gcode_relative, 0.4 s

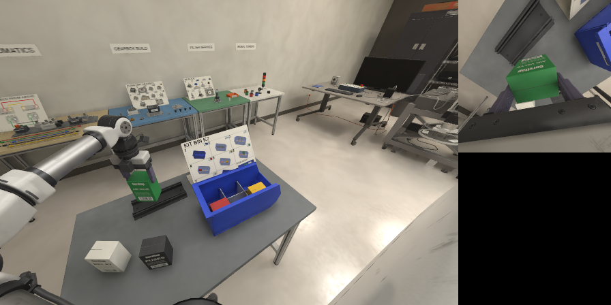R 771 63 257, 0 0 -100, -47 -88 0, 79. Base. Head -28 36. Camera 247 -41 686, 71 -38 -59, -47 -88 0

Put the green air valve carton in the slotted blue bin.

G91 G1 X-22.3 Y-88.0 Z26.5 A-0.2 B0.2 C7.2 S76.4
